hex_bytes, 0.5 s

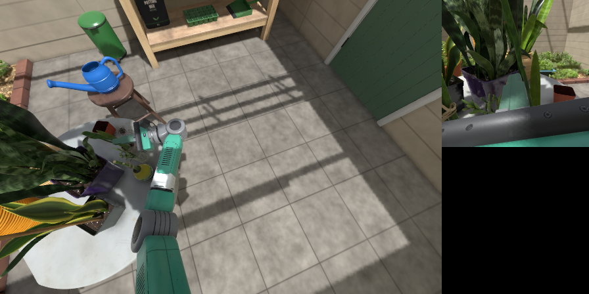R -389 507 218, -97 -7 -25, -23 -21 95, 0. Camera 1221, 0 93 36, 100 0 0

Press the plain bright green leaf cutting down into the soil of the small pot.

87F81D670800800800CCC
